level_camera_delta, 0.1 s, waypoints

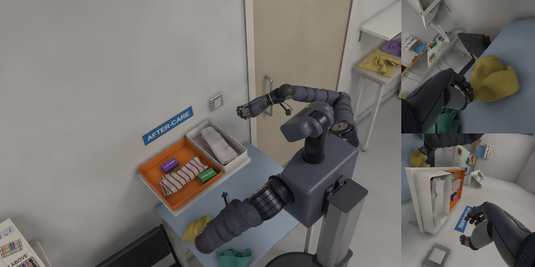R 53 1212 1312, -71 47 52, -59 0 -81, 37, tips 14 21 124, 21 73 125, 4 73 125, -13 74 121, -27 75 109. L -146 1705 958, -9 100 -3, 94 9 33, 1, tips 17 -41 123, 21 -58 125, 5 -56 125, -12 -53 122, -27 -55 109. Base. Camera 1763, -9 71 70, 99 13 0

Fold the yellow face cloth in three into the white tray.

R500500500499500499499t500500500i500499500m500500500r500499500l500500500 L530470510500517498499t500494498i499504499m499500499r500500500l500500500 B499500500
